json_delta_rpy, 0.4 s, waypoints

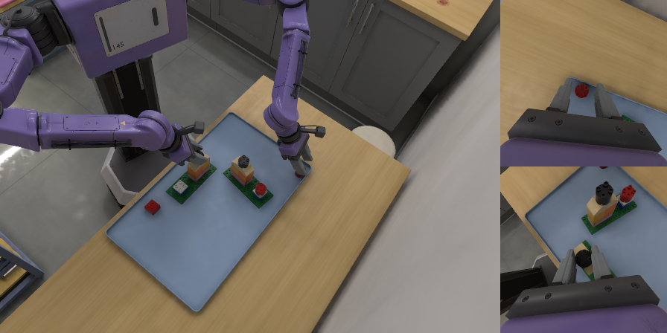R 477 -21 117, 14 54 -83, 97 -25 0, 31. L 652 241 67, 47 25 -85, 47 -88 0, 43. Base. Camera 942 -298 1030, -34 36 -87, 59 80 10

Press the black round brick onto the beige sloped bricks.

{"right": {"position": {"x": 0.2, "y": 0.1, "z": -6.0}, "rotation": {"roll": -0.6, "pitch": 0.6, "yaw": 0.0}, "grip": 0.22}, "left": {"position": {"x": 0.8, "y": 0.3, "z": -8.0}, "rotation": {"roll": 0.0, "pitch": 0.1, "yaw": 0.0}}, "base": {"forward": -0.1, "left": 0.0, "turn_left": 0.0}}
